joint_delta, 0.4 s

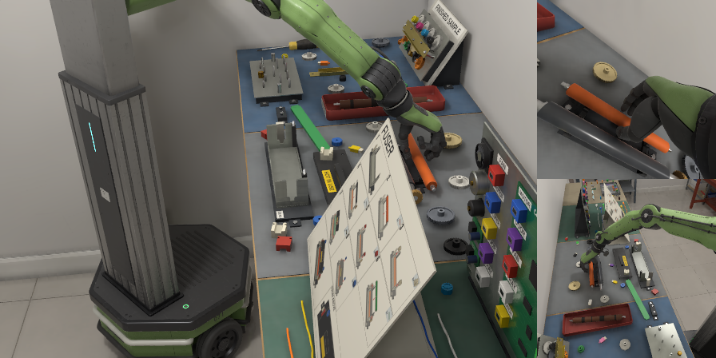R joints -60 86 45 25 119, 230 -778 35, -3 2 -100, 79 -61 -4, 30, tips 15 24 124, 24 69 125, 6 69 125, -10 40 66. Torso joints 741. Base. Camera -903 -1585 843, 55 65 -53, 74 -67 -6

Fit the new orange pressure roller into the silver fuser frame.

R505494514474494499t500500500i500500500m500500500r500501500 T498 B500500500
